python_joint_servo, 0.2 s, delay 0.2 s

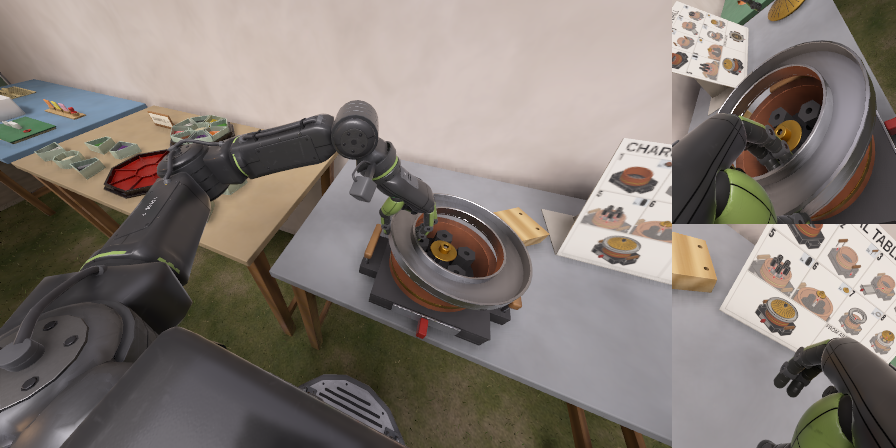R joints 113 94 -104 106 78 -63 23, 438 -491 152, 2 2 -100, 99 -13 2, 49, tips 15 15 124, 24 78 125, 6 78 125, -10 40 66, -21 39 59. L joints 82 36 -69 112 90 -69 -1, 416 17 169, 1 -2 -100, -25 97 -2, 42, tips 16 -18 124, 24 -75 126, 6 -75 126, -10 -43 55, -22 -42 51. Torso joints 398. Base. Head 23 48. Camera 95 28 515, 61 26 -74, 39 -92 0
right.servo_j([1.967, 1.640, -1.811, 1.856, 1.361, -1.097, 0.399])
right.gripper.move(0.049)
right.move_thumb(0.015, 0.015, 0.124)
right.move_index(0.024, 0.078, 0.125)
right.move_middle(0.006, 0.078, 0.125)
right.move_ring(-0.010, 0.040, 0.066)
right.move_little(-0.021, 0.039, 0.059)
left.servo_j([1.429, 0.632, -1.203, 1.952, 1.574, -1.206, -0.024])
left.gripper.move(0.042)
left.move_thumb(0.016, -0.018, 0.124)
left.move_index(0.024, -0.075, 0.126)
left.move_middle(0.006, -0.075, 0.126)
left.move_ring(-0.010, -0.043, 0.055)
left.move_little(-0.022, -0.042, 0.051)
torso.move(0.398)
base.move(0.000, 0.000, 0.000)
head.move(0.397, 0.839)

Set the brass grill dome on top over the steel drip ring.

right.servo_j([1.951, 1.656, -1.835, 1.610, 1.352, -1.030, 0.327])
right.gripper.move(0.048)
right.move_ring(-0.010, 0.041, 0.066)
left.servo_j([1.426, 0.645, -1.199, 1.958, 1.580, -1.186, -0.030])
left.gripper.move(0.027)
left.move_thumb(0.022, -0.063, 0.106)
left.move_index(0.021, -0.048, 0.117)
left.move_middle(0.005, -0.049, 0.115)
head.move(0.395, 0.839)
